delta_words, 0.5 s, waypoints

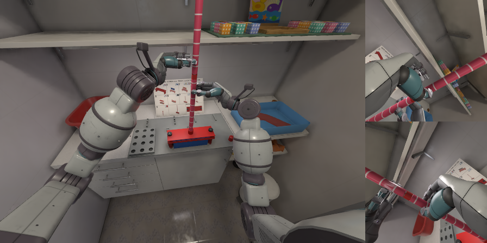R 59 277 532, -100 -1 4, 4 1 100, 18, tips 22 39 153, 31 77 155, 6 78 154. L 25 146 536, 93 1 37, 37 0 -93, 34, tips 21 -29 154, 30 -84 155, 6 -84 154. Base. Head -8 42. Camera 1551, 0 67 74, 100 0 0

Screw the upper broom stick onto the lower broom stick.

R down 2 tipright 1 close 14t500533487i499477491m500490496 L right 17 down 1 near 10 tipaway 0 close 4t500497499i500500500m500500500 B500500500
